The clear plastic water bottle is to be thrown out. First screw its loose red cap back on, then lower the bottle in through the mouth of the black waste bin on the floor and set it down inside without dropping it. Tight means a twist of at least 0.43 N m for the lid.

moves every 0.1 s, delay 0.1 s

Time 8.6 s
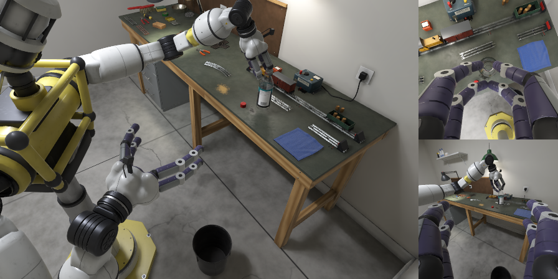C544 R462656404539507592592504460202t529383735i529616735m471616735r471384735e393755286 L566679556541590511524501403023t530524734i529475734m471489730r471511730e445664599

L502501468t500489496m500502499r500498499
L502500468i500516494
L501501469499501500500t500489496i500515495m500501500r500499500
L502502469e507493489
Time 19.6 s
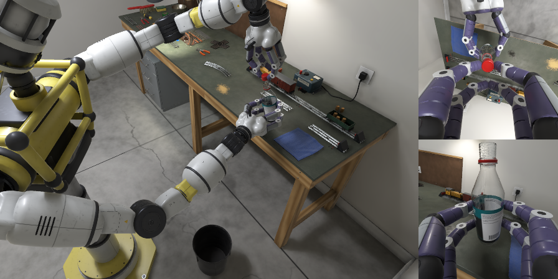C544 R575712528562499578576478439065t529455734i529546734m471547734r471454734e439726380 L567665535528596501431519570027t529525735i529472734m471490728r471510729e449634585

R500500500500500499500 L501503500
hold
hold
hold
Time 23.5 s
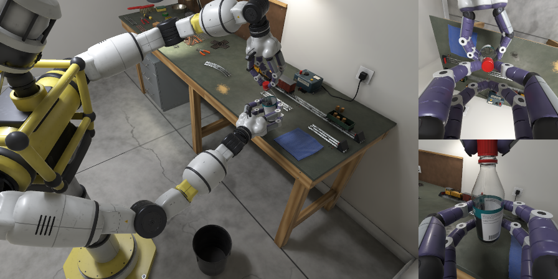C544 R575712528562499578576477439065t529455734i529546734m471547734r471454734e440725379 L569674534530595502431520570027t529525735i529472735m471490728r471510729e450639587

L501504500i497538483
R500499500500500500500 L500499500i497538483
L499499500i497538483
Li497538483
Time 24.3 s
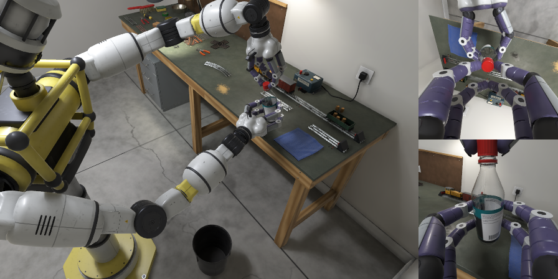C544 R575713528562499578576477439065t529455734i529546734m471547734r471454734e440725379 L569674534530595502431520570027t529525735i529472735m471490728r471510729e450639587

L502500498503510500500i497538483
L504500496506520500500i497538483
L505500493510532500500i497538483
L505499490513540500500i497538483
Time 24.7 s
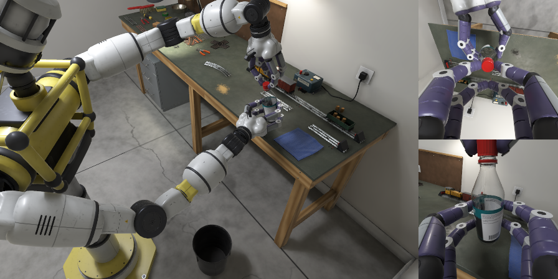C544 R575713528562499578576477439065t529455734i529546734m471547734r471454734e439725379 L570674533530596502448515584027t530525735i529472735m471490728r471510729e450638585

L504499489514543500500i497538483
L503500489514543500500i497538483
L501501488514543500500i497538483
L499502488514544500500i497538483
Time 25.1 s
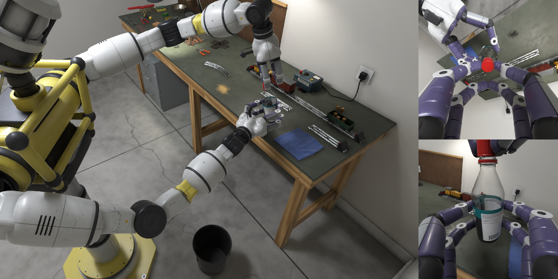C544 R575713528562499578576477439065t529455734i529546734m471547734r471454734e439725379 L571674528530596502511494599027t530525735i529472735m471490728r471510729e452636581

L496502489513543500500i497538483
L494503490513543501500i497538483
L493503492513543501500i497538483
L492504492513544501500i497538483
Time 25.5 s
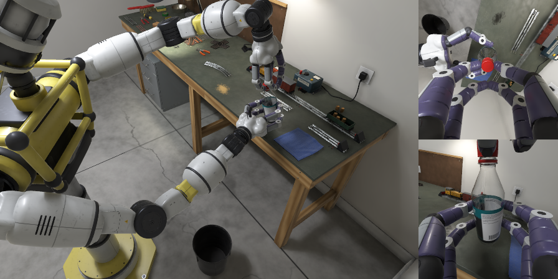C544 R575713528562499578576477439065t529455734i529546734m471547734r471454734e439725379 L570674523530595502569477569027t530525735i529472734m471490728r471510729e452635581

Rt500523494i500466490r500536488 L491504494513544501500i497538483
L490504496513543501500i497538483
L489504498513544501500i497538483
L489505500513544501500i497538483
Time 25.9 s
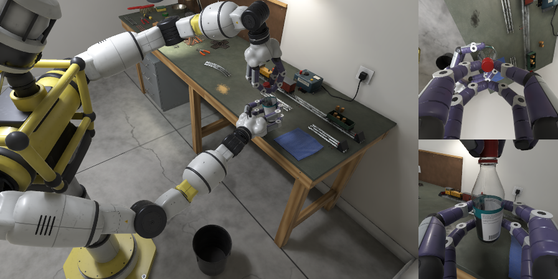C544 R575713528562499578576478439065t529455734i529546734m471547734r471454734e440725379 L565676521530595503595470506027t530525735i529472734m471490728r471510729e450636585

L489505502513544501500i497538483
L490504504513543501500i497538483
L491504505513543502500i497538483e493498511
L491503507513544502500i497538483
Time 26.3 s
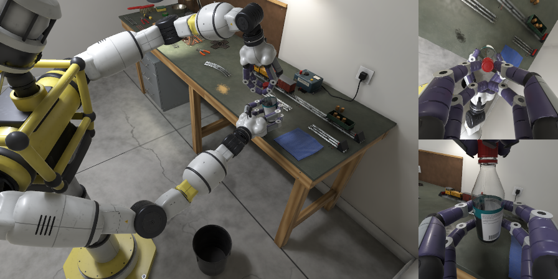C544 R575713528562499578576477439065t529455734i529546734m471547734r471454734e440725379 L561677522531595503577477441027t530525735i529472734m471490728r471510729e447636590

L493503509513544502500t500474489i497538483
L494503511513544502500i497538483
L497502511513543502500i497538483
L498501511512540501500i497538483
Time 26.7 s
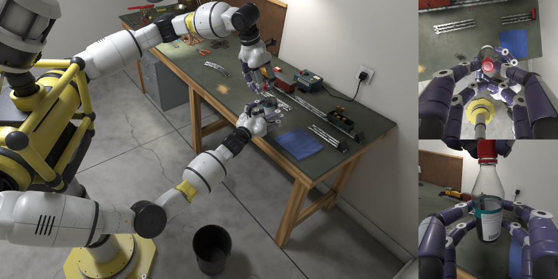C544 R575713528562498578576477439065t529455734i529546734m471547734r471454734e440725379 L558678526530595502523495403027t530525735i529472734m471490728r471510729e445636594

L499501508509529501500i497538483
L500501506506518501500i496538483
L501501503504512501500i496538483
L501501503504511501500i496538483
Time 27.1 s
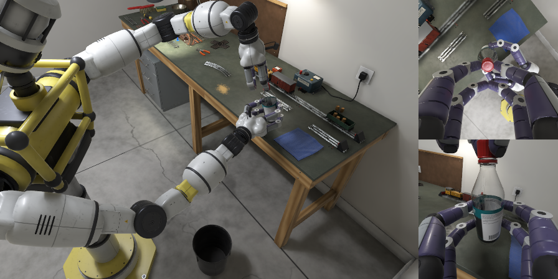C544 R575713528562498578576477439065t529455734i529546734m471547734r471454734e440725379 L558679529530595502480508402027t530525735i529472734m471490728r471510729e444636596

L501500503504511501500i496538483
L501500503504511501500i496538483
L501501503504511500500i496538483
L501501504504512500500i496538483
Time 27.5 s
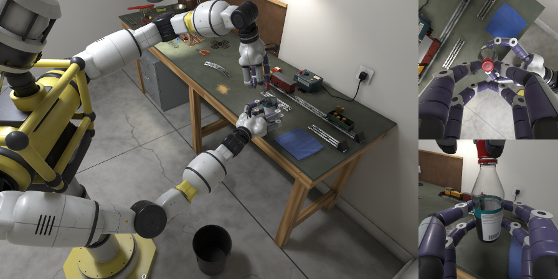C544 R575713528562498578576477439065t529455734i529546734m471547734r471454734e440725379 L558678530530595502465513407027t530525735i529472734m471490728r471510729e443636596

L501500504504512501500i496538483
L502500503504512501500i497538483
L502500502504512501500i497538483
L502501503504512500500i497538483
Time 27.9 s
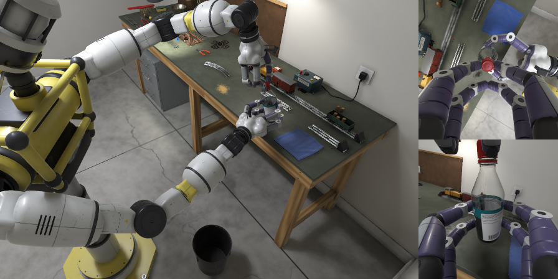C544 R575713528563498578576477439065t529455734i529545734m471547734r471454734e439725379 L559678532530595502447518417027t531525734i529472734m471490728r471510729e443636596

L502500503504512500500i497538483
L502500503504512500500i497538483
L501500501503509501500i497538483
L501501500503507500500i497538483
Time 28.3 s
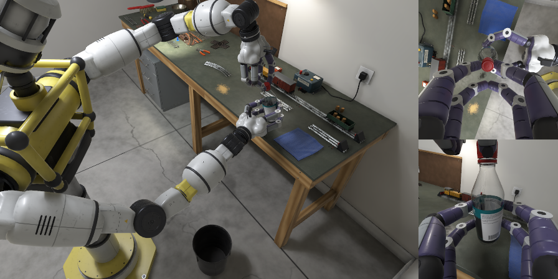C544 R575713528563498578575477438065t529455734i529545734m471547734r471453734e439726380 L559678533530595502436521426027t531524734i529472734m471490728r471510729e443636596

R500500500500500500500 L500500500500498499500i497538483
Li497538483
Li497538483
L500500499500502500500i498538483
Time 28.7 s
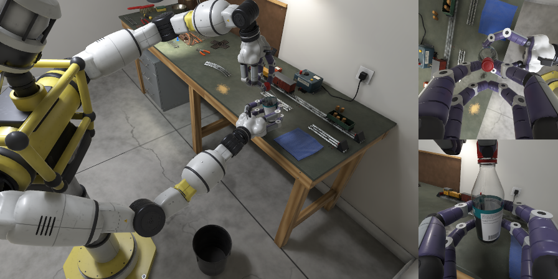C544 R575713528564498577575477438065t529455734i529545734m471547734r471453734e438727381 L559678533531595502438522425027t531524734i529472734m471490728r471510729e443636597

L500500499i498538483
L500499501501503500500i498538483
R499499500499498501500 L501499501502506500500i498538483
L501499501503508500500i498538483
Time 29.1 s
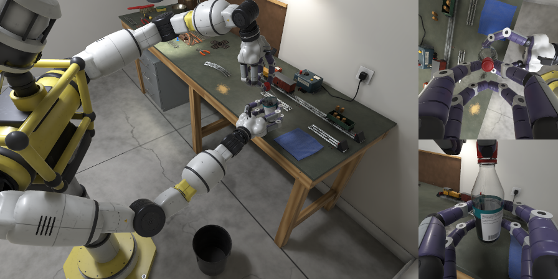C544 R575713528564498577575477438065t530455734i529545734m471547734r471453734e438726381 L559678533530595502436522427027t531524734i529472734m471490728r471510729e443636597

L501499501503508500500i498538483
R499500500 L501500501502507500500i498538483
L500499501502505500500i498538483
L500500500501503500500i498538483
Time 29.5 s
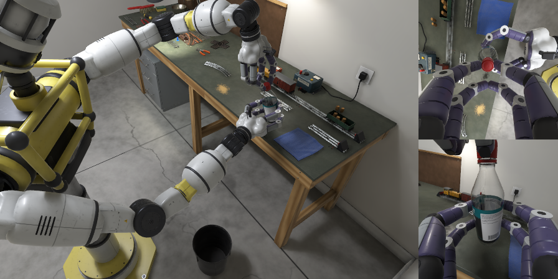C544 R576713528564498577575477438065t530454734i529545733m471546734r471453734e438726381 L560678534530595502429523433027t532524734i529472734m471490728r471510729e443636596

Li499538483
Li499538483
R498499501500499500500t500515496i500480496m500477494r500523494
R498499500t500502500i500496500m500496500r500504500 L499499500
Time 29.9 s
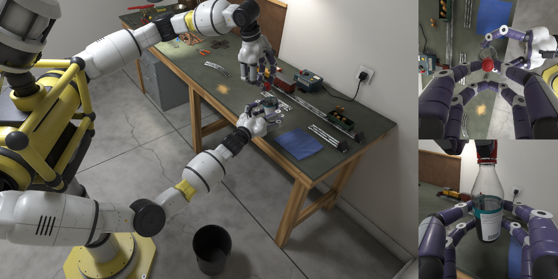C544 R576713528564498577575477438065t530454734i529545733m471546734r471453734e438727381 L560678533530595502429524433027t532524734i529472734m471490728r471510729e443636596

Rt500498500i500501500m500502500r500498500
Rt500497500i500504500m500504500r500497500
Rt500493499i500508500m500508500r500493499
R499499500t500484499i500518500m500517500r500484499
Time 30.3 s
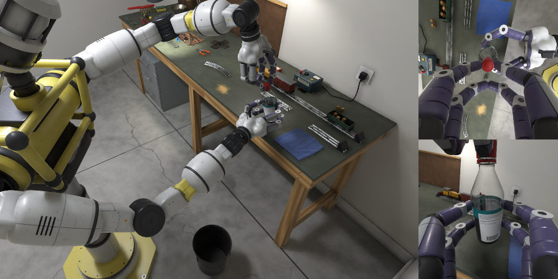C544 R576713528564498577575478438072t530450735i529548734m471549734r471450735e438726381 L560678533530595502428524434027t530525735i529472734m471490728r471510729e443636596

Rt500486500m500513501r500487500
Rt500492500i500510500r500492500
Rm500502500
Ri500500501
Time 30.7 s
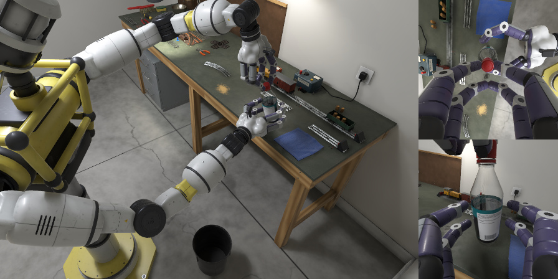C544 R575713528563498578575477438101t530436734i529563734m471563735r471437734e439726380 L560678533530595502428524435027t530525735i529472734m471490728r471510729e443636596

R497500498
R493500493
R488501486
R482500479
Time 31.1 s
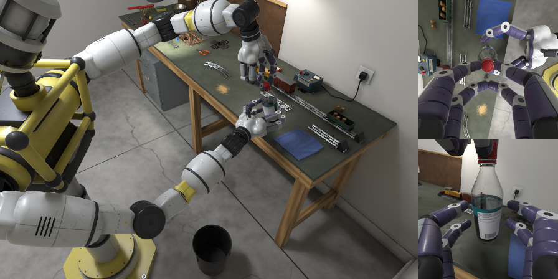C544 R573713526563499578575477438101t530437734i529563735m471563734r471437734e435732379 L560678534530595502428524435027t530525735i529472734m471490728r471510729e443636597

R476499472 L500500500500499500500
R472498465
R469495463
R468493463
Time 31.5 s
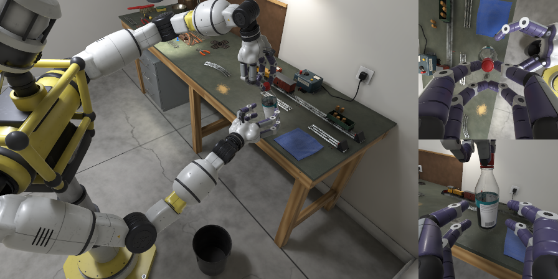C544 R563713512564499577575477438101t530437734i529563735m471563734r471437734e424749370 L560678534531595502429524434027t530525735i529472734m471490728r471510729e443636597

R468490464501499500500 L498499498
R468489461501498501500e482522468 L493497495
R468486463501497501500e486516466 L486494489
R469485464501496502500e490511464 L478492483499501500500
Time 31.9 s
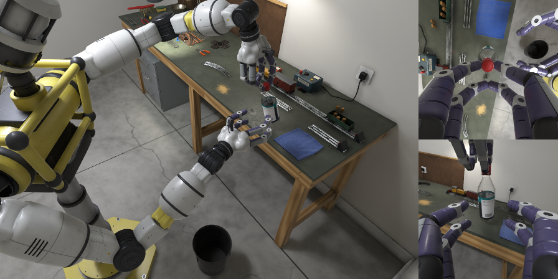C544 R549709495563500577575478438101t530437734i529563735m471563734r471437734e415759359 L558677532531595502429524434027t530525735i529472734m471490728r471510729e442635597

R469483463500496503500 L471492478
R469482463500496504500 L464493473499500500500
R470480463500496504500 L459496468499500500500
R470481464499495504500 L456502465498501501500
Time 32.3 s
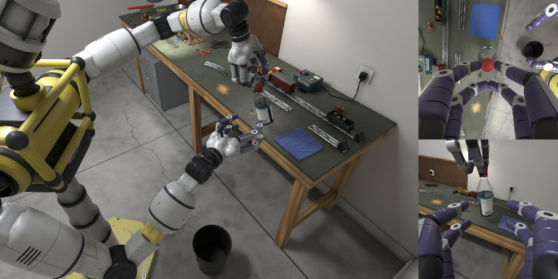C544 R536702479561504579579482441101t530437734i529563735m471563734r471437734e410763345 L545674521533594501429525434027t530525735i529472734m471490728r471510729e439634601

R471481464499495505500e500497464 L455511465497501501500
R470481464499495505500e500497466 L456521465497501502500
R469480465499496504500 L458531467497502502500
R470479463499496504500 L463541469497502502500e500516505
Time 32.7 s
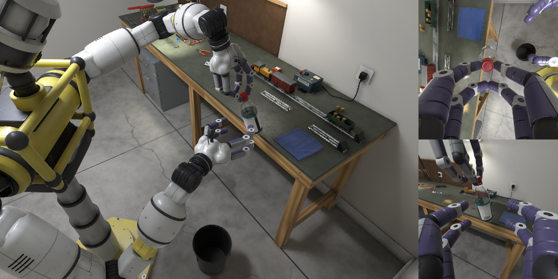C544 R523694463557509582582487444101t530437734i529563735m471563734r471437734e409763331 L526680506535594498429525434027t530525735i529472734m471490728r471510729e438638604

R471479464499496505500 L467548473497501502500e500517505
R471479464499495505500 L472553475497501502500e502521503
R472482466498495505500 L475555478497502502500e502525503
R474482468498496505500 L477558480497502502500e502527503
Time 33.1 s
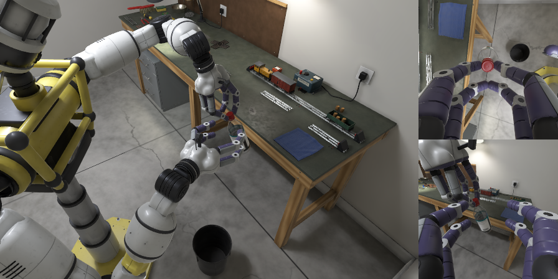C544 R510686447553513584585492448101t530437734i529563735m471563734r471437734e409759317 L513700495536593496429524434027t530525735i529472734m471490728r471510729e439646605

R476483472499496505500 L478558481497501502500e502529503
R480484475499496505500 L479558482496501501500e502529500
R483487478499496504500 L479560481e502530501
R487490484499497503500 L480559482497501501500e502528500
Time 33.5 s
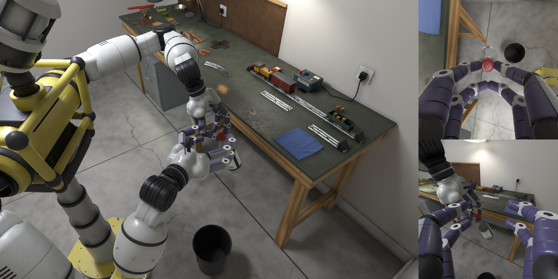C544 R499679434548518586587498451101t530437734i529563735m471563734r471437734e409755307 L502728485535593492428522434027t530525735i529472734m471490728r471510729e440657605

R490493489499498503500 L480559482497501501500
R495496493 L480560482497502500500
R498497497499498501500 L481557482
L479557482497501500500
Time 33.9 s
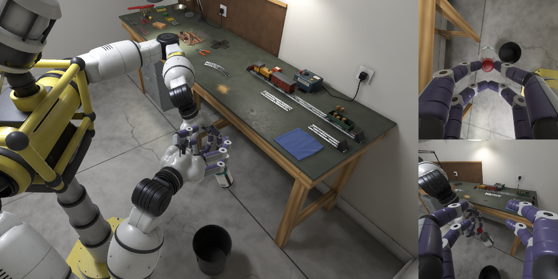C544 R497677431546521586588500453101t530437734i529563735m471563734r471437734e410753303 L495750478535593489427520434027t530525735i529472734m471490728r471510729e442670602

L480559482497501500500
L481559483497501500500e500534493
L480559482497501500500e500533491
L480560482497501499500
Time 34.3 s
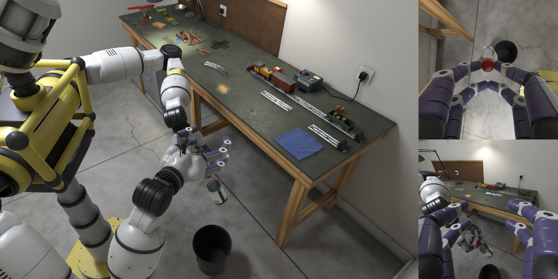C544 R496677431545521587589500454101t530437734i529563735m471563734r471437734e411752303 L486778469535593487427518434027t530525735i529472734m471490728r471510729e443685597

L481559483497502499500
R499500500 L482558484
L483555485497501500500
L484549486
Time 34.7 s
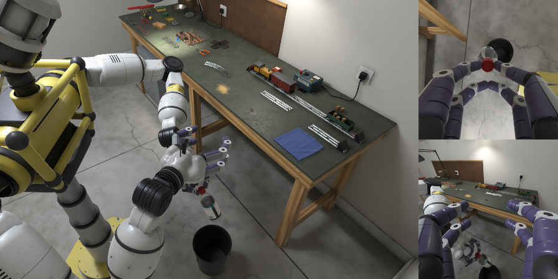C544 R496677431545521587589500454101t530437734i529563735m471563734r471437734e411752303 L479799463535592484426517435027t530525735i529472734m471490728r471510729e443701591

L486546488497501499500
L489538489e494523494
L490532492498501499500
L492524494
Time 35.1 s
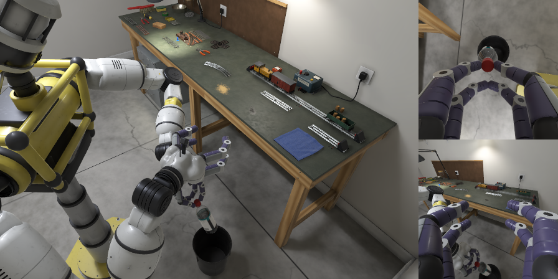C544 R496677431545521587589500454101t530437734i529563735m471563734r471437734e411752303 L474817458535592482426516435027t530525735i529472734m471490728r471510729e441712587

L494518495
L497511497
L498507498499500500500
hold
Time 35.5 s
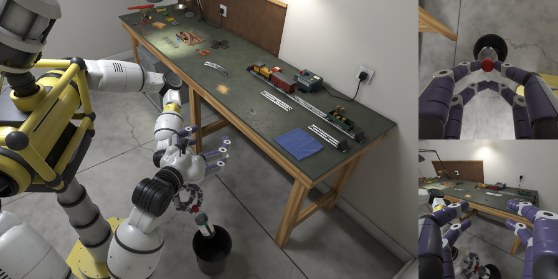C544 R496677431545521587589500454101t530437734i529563735m471563734r471437734e411752303 L472824456535592481425515435027t530525735i529472734m471490728r471510729e439716585

hold
hold
hold
L503508498500501501500
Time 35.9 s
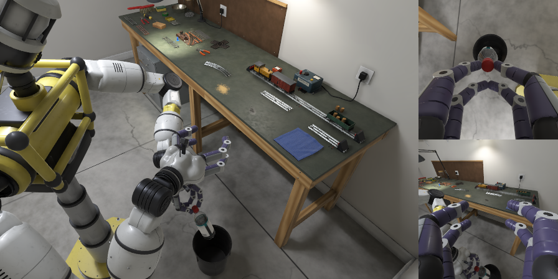C544 R496677431545521587589500454101t530437734i529563735m471563734r471437734e411752303 L471824456535592480425515435027t530525735i529472734m471490728r471510729e439716586

L506519496501500502500
L510531493501500503500
L513538490502500504500
L515544489502500505500
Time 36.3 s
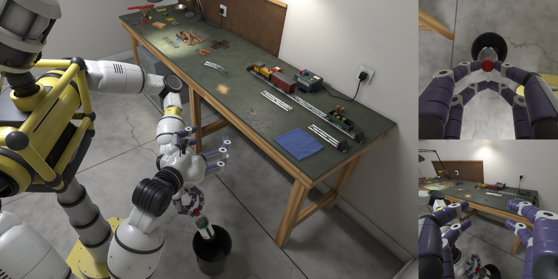C544 R496677431545521587589500454101t530437734i529563735m471563734r471437734e411752303 L475837453531594483425513436027t530525735i529472734m471490728r471510729e441720579

L516545488502500505500e507513469
L517546488503500505500
L517543487503500505500
L518545487503500505500
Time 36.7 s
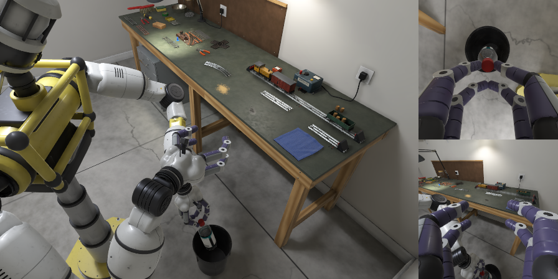C544 R496677431545521587589500454101t530437734i529563735m471563734r471437734e411752303 L481854449523596487424510436027t530525735i529472734m471490728r471510729e444726564

L519544487503500505500
L519542487503500505500
L519541487503500506500
L519539488503500505500
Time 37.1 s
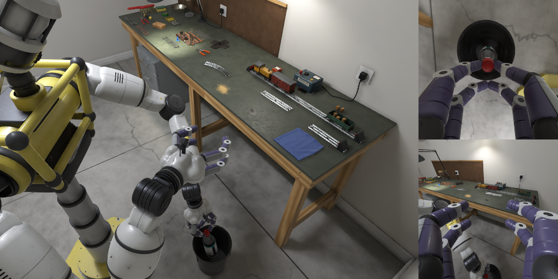C544 R496677431545521587589500454101t530437734i529563735m471563734r471437734e411752303 L489873443513599492423505437027t530525735i529472734m471490728r471510729e445733544

L520538487503500505500
L517536488503500504500
L515532491503500502500
L512527493503500501500
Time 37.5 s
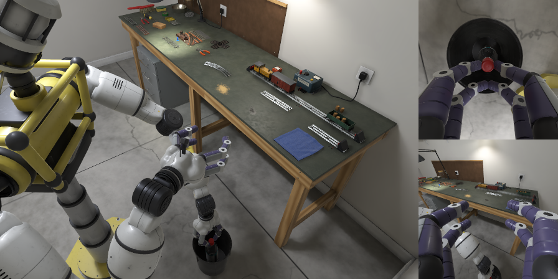C544 R496677431545521587589500454101t530437734i529563735m471563734r471437734e411752303 L496889438501600497422499437027t530525735i529472734m471490728r471510729e440740520

L509521495502500499500
L505514497502500498500
L503508499
L502503498
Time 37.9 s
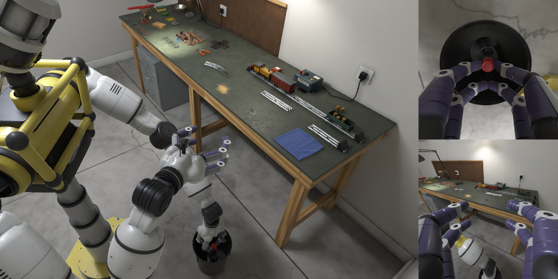C544 R496677431545521587589500454101t530437734i529563735m471563734r471437734e411752303 L499898437498600499422498437027t530525735i529472734m471490728r471510729e436743507

hold
hold
hold
L500501500
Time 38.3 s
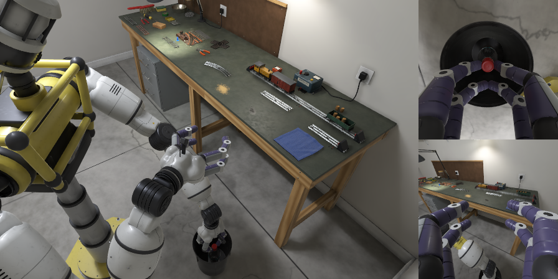C544 R496677431545521587589500454101t530437734i529563735m471563734r471437734e411752303 L499898436500600500422500437027t530525735i529472734m471490728r471510729e436743507

L500503500
L500505500
L500505500
L500505500
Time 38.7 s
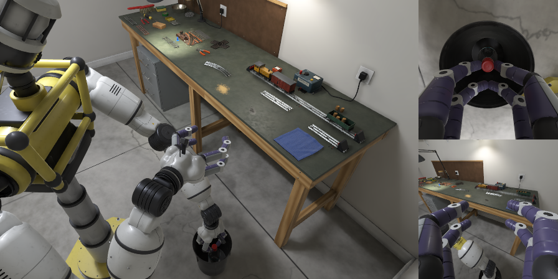C544 R496677431545521587589500454101t530437734i529563735m471563734r471437734e411752303 L499900437500600500422500437027t530525735i529472734m471490728r471510729e435744506

L500505500
L501506500
L501506500
L500500500
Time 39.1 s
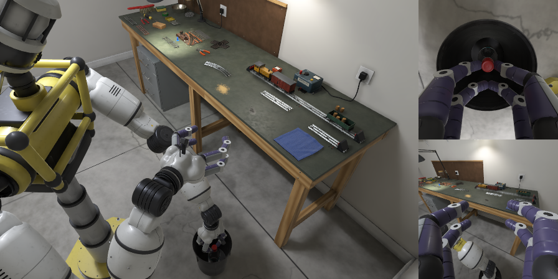C544 R496677431545521587589500454101t530437734i529563735m471563734r471437734e411752303 L499901436500600499422500437027t530525735i529472734m471490728r471510729e434745503

hold
hold
hold
L500500501
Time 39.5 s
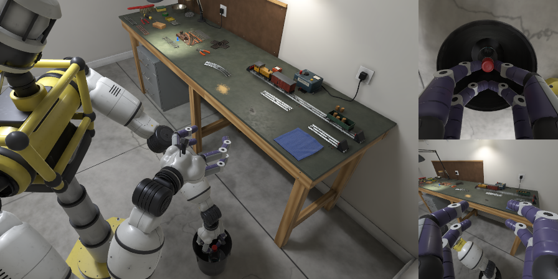C544 R496677431545521587589500454101t530437734i529563735m471563734r471437734e411752303 L499901436500600500422500437027t530525735i529472734m471490728r471510729e434745504

hold
Lt500479492i500532487m500515493r500485493
Lt500492497i500513496m500506497r500494497
Lt500501500i500499500m500499500r500501500
Lt500503500i500497500m500497500r500503500
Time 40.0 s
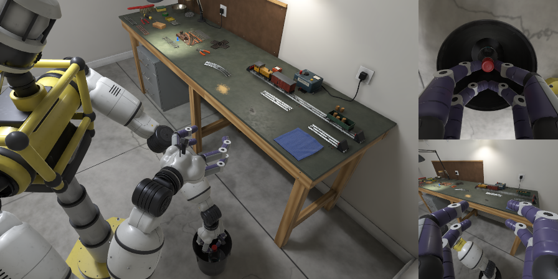C544 R496677431545521587589500454101t530437734i529563735m471563734r471437734e411752303 L499901436500600500422500437029t530526735i529471735m471489729r471511729e434745504

Lt500504500i500495500m500496500r500505500
Lt500512500i500488500m500482503r500518503
Lm500480505r500521505
Lt500507500i500496500m500481505r500519505
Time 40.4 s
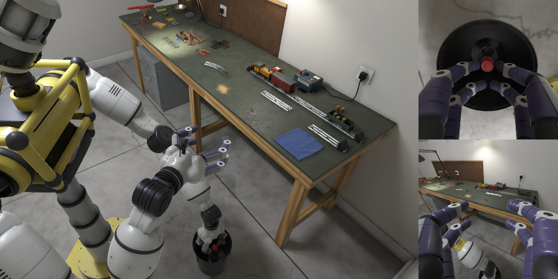C544 R496677431545521587589500454101t530437734i529563735m471563734r471437734e411752303 L499901437500600500422500437050t530537735i529461735m471475731r471525731e434745504

Lt500501500m500489503r500511503
hold
L500499500i500502500m500497501
L500493500r500502500
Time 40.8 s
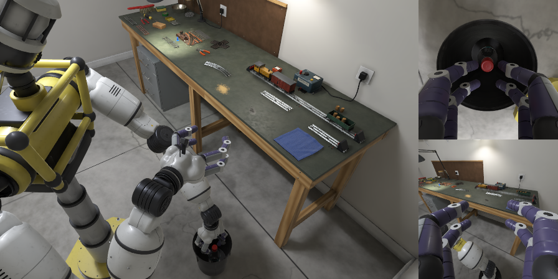C544 R496677431545521587589500454101t530437734i529563735m471563734r471437734e411752303 L499901436500600500422500437051t530538735i529462735m471464734r471536734e434745504

L501485500
L501474500499500500500m500499500
L498467501499500499500
L497462502497500497500
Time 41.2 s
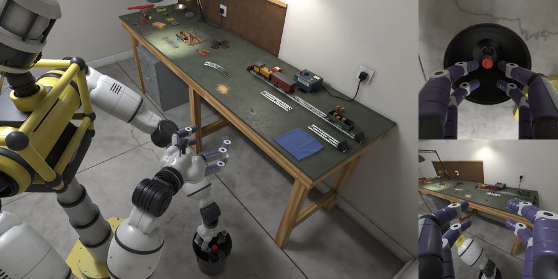C544 R496677430545521587589500454101t530437734i529563735m471563734r471437734e410752303 L499891437503600499423502437050t530538735i529463735m471463735r471537734e441740516

L494461503496500496500
L493461505496500496500
L490461506496500496500
L488462507495500496500
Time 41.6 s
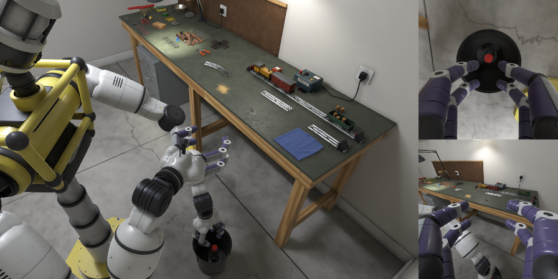C544 R496677431545521587589500454101t530437734i529563735m471563734r471437734e410752303 L496872438515599493423507436050t530538735i529463735m471463735r471537734e447731537

L486464508495500496500
L483467511496500495500
L479471513496501495500
L475478514496501495500
